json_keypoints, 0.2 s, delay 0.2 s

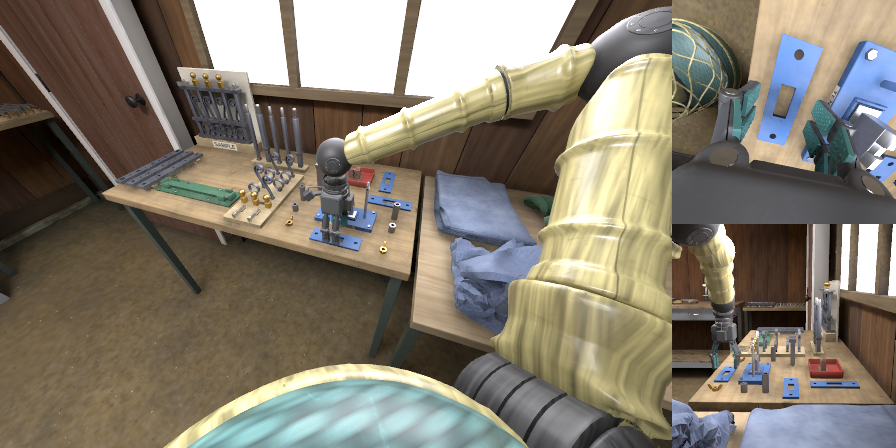R 583 -208 46, 0 0 -100, 76 -65 0, 68. Base. Head -21 42. Camera 128 -31 513, 69 -27 -67, -37 -93 0
{"arm": {"points": [582.8, -207.7, 166.3, 549.5, -179.7, 46.1, 616.7, -236.5, 46.4]}, "base": [0.0, 0.0, 0.000], "head": [-0.375, 0.739]}

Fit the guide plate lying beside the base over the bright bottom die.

{"arm": {"points": [582.8, -208.7, 152.8, 549.6, -180.4, 32.7, 616.8, -237.2, 32.9]}}
